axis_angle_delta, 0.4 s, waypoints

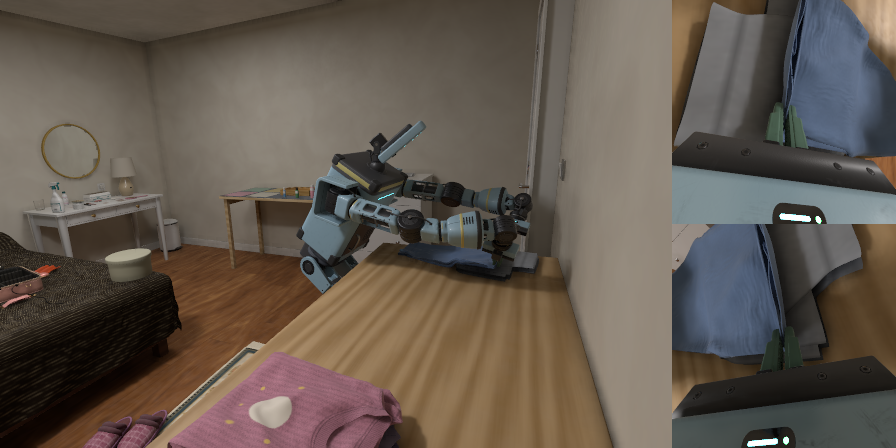R 670 -95 837, -17 59 -79, 97 -4 -23, 5. L 674 122 842, -20 -58 -79, -97 2 24, 5. Base. Camera 864 -1531 1333, -52 82 -24, 85 52 -4

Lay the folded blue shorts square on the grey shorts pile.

right position: 0.0 -0.1 -0.1; rotation: -0.81 0.57 0.14 0.4; gripper: 0.0
left position: 0.0 0.1 -0.1; rotation: 0.92 0.19 0.33 0.3; gripper: 0.0
base: 0.0 0.0 0.0
